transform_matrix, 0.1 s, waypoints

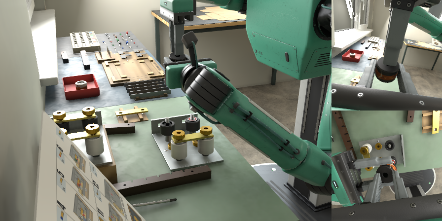R 540 155 263, 0 1 -100, -9 -100 -1, 23. L 540 153 231, -10 -100 0, -100 10 1, 40. Base. Camera 879 964 504, -32 -85 -42, -93 37 -3
right matrix: 0.996 -0.089 -0.003 0.540 -0.089 -0.996 0.014 0.155 -0.004 -0.014 -1.000 0.263; gripper: 0.023
left matrix: 0.006 -0.995 -0.097 0.540 0.004 0.097 -0.995 0.153 1.000 0.006 0.005 0.231; gripper: 0.040
base: 0.000 0.000 0.000

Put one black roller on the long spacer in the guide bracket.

right matrix: 0.995 -0.101 0.002 0.540 -0.101 -0.995 0.009 0.154 0.001 -0.009 -1.000 0.259
left matrix: 0.016 -0.995 -0.097 0.540 0.013 0.097 -0.995 0.154 1.000 0.015 0.015 0.234; gripper: 0.035
